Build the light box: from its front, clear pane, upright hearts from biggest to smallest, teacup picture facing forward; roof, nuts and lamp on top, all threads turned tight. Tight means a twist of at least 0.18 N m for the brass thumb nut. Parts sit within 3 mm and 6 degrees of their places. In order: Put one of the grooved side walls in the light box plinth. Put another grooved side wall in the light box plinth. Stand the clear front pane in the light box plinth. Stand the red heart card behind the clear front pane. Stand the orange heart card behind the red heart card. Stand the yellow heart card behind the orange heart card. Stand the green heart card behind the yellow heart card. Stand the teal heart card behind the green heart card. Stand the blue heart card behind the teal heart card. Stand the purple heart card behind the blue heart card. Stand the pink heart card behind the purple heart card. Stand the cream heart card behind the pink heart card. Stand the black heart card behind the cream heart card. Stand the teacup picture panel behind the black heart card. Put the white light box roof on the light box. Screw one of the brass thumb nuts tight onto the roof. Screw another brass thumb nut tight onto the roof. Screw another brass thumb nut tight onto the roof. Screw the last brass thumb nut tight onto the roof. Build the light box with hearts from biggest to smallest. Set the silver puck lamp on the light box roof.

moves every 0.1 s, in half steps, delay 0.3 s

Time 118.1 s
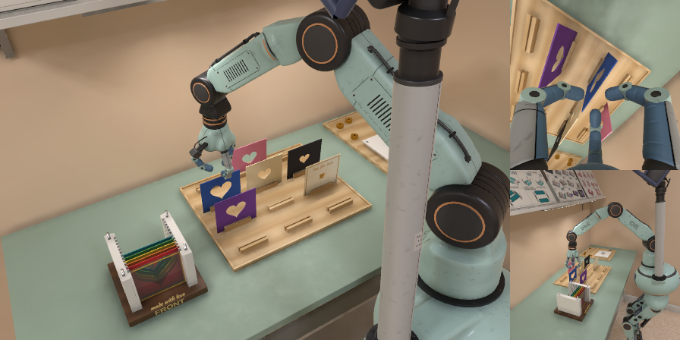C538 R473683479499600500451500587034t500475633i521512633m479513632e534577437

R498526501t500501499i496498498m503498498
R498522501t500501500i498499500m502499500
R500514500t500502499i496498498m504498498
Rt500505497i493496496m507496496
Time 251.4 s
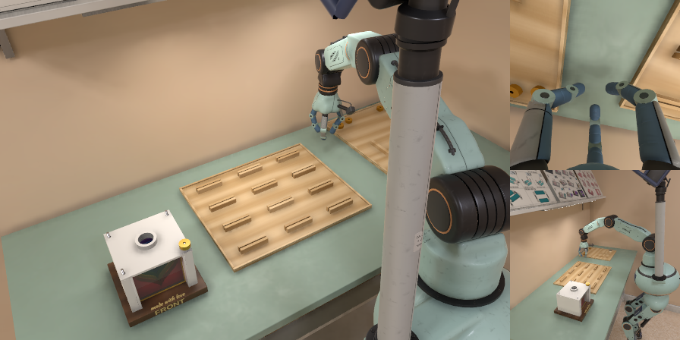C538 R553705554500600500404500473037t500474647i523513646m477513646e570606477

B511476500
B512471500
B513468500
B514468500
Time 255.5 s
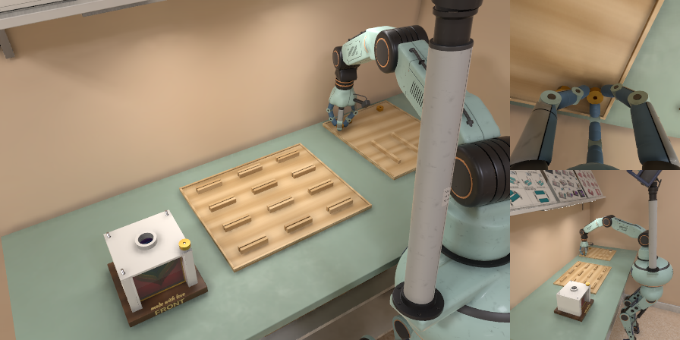C538 R570713576500600500404500473021t500482646i516510646m483510646e586612500

Rm508494496
hold
R500496500
R499472498
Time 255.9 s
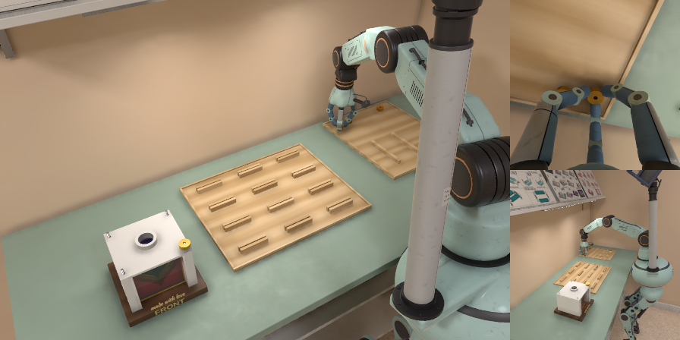C538 R570713576500600500404500473020t500483646i516510646m484510646e586612500

R496446495500498500500
R482430481500494500500
R465430464500488500500
R448438447500480500500
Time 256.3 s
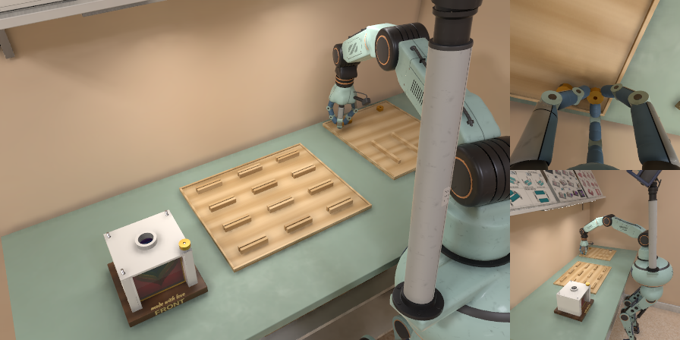C538 R570707576500600500404500473020t500483646i516510646m484510646e586607499

R440450435500472500500
R432462427498468501500
R428470422498466501500
R426478421500462500500
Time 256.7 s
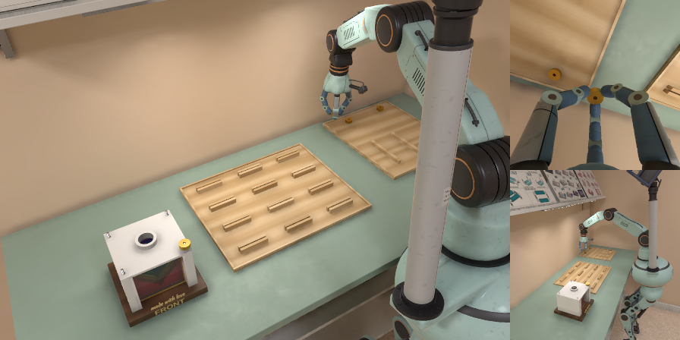C538 R560694565500600501409500459020t500483646i516510646m484510646e582591491

R427482423500460500500t500508496i492494496m510493495
R429486424498458501500t500507497i493495497m508494496
R428486422498456501500
R428486422497456499500
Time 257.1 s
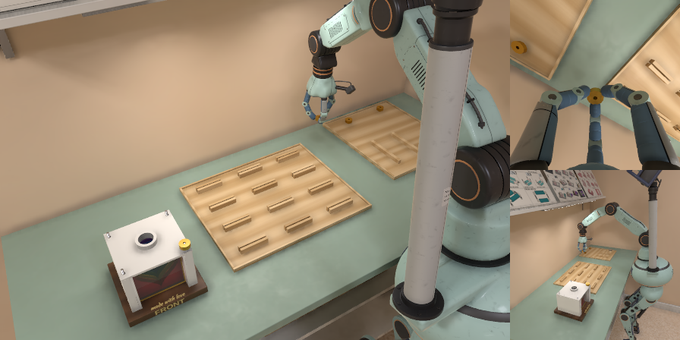C538 R546689550500600501421501439020t500483646i516510646m484510646e577582483

R427486423499454498500
R427486423500452500500
R428486422498452501500
R428486422498452501500
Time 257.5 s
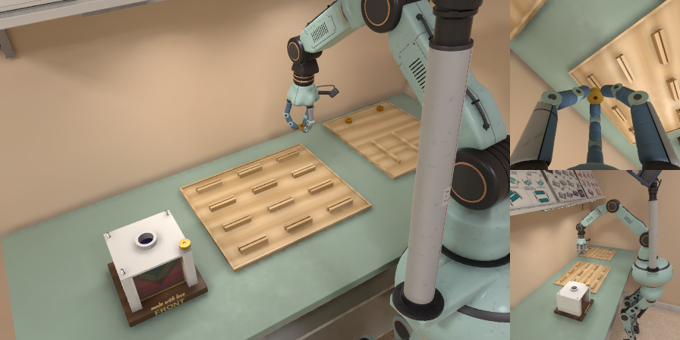C538 R529686531501600500449501414020t500483646i516510646m484510646e568574472

R428486422498450501500
R428486422498450501500
R428488420500450500500
R428488422500450500500
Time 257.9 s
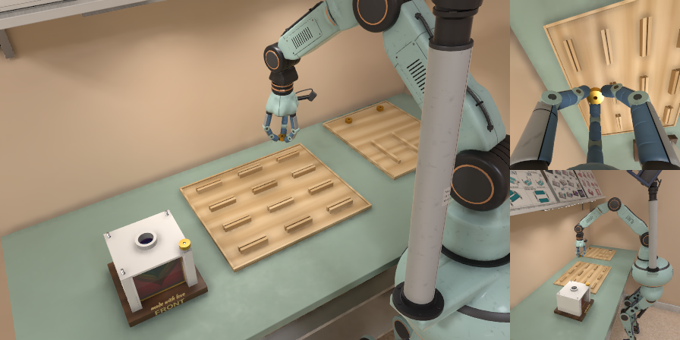C538 R513683514500600500484500401020t500483646i516510646m484510646e562570463

R428488422498450501500
R426488421498450501500
R428488422498452501500
R428488422500454500500
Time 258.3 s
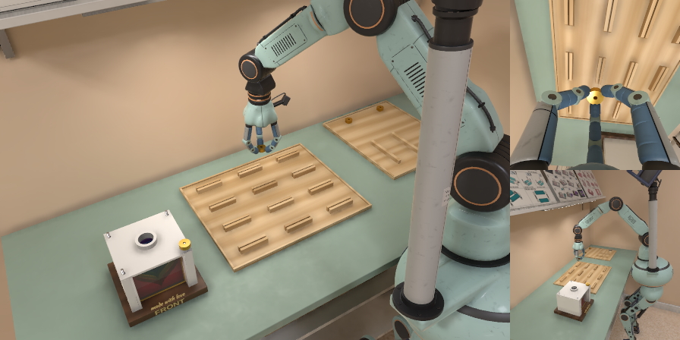C538 R497680497500600500523500403020t500483646i516510646m484510646e556569455

R428488420500452500500
R428488422499454503500
R429488424499456503500
R428486422498458501500
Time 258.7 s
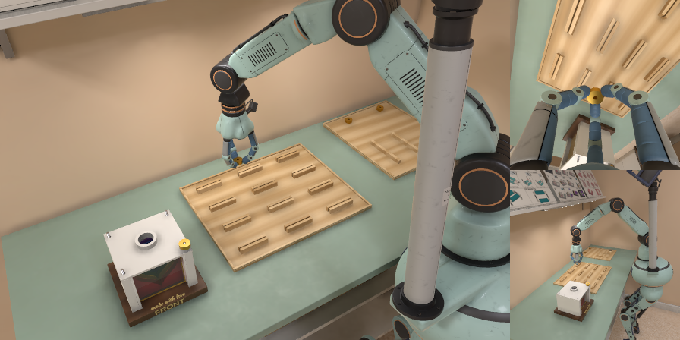C538 R483678482501600500552500415020t500483646i516510646m484510646e551570450

R428486420500458500500
R428488420500462500500
R428488420498464501500
R428488420498466501500
